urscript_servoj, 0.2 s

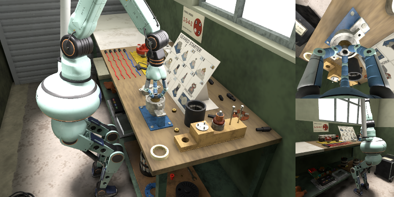R joints 47 15 116 9 42 -68, 270 -315 909, -1 -2 -100, 97 26 -2, 20, tips 0 -17 146, 15 9 146, -16 10 146. Torso joints 216. Base. Camera -45 -1213 1509, 25 80 -55, 96 -29 0
servoj([0.8253, 0.2682, 2.0166, 0.1603, 0.7361, -1.1944])
rq_move(219)
set_thumb([0.000, -0.017, 0.146])
set_index([0.015, 0.009, 0.146])
set_middle([-0.016, 0.010, 0.146])
set_torso([0.216])
set_base([0.000, 0.000, 0.0000])

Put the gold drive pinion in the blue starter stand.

servoj([0.8217, 0.2903, 2.0261, 0.1658, 0.7041, -1.1985])
rq_move(246)
set_thumb([0.000, -0.005, 0.140])
set_index([0.001, 0.000, 0.138])
set_middle([0.000, 0.001, 0.137])
